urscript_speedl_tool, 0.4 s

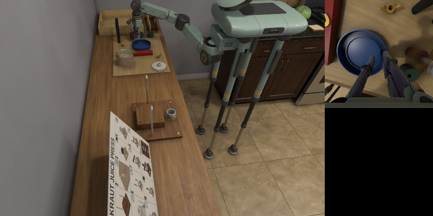R -189 827 1628, -1 100 -2, -51 1 86, 21. Base. Camera 907, 1 71 70, 100 -1 0

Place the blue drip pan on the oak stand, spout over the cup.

speedl(in_tool([-0.012, 0.053, 0.023, 0.01, -0.04, 0.00]), a=5)
rq_move(209)
set_base([0.000, 0.000, 0.000])
